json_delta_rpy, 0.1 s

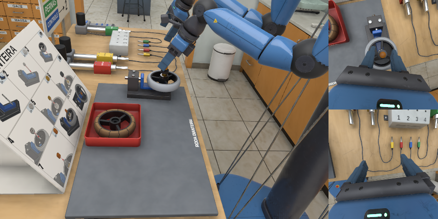R 474 -430 162, 40 -22 -89, 10 -96 28, 94. L 501 -162 139, 43 -20 -88, -41 -91 0, 44. Camera 617 651 532, -13 -80 -59, -99 9 10

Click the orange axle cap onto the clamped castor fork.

{"left": {"position": {"x": -0.3, "y": 0.0, "z": 6.2}}}
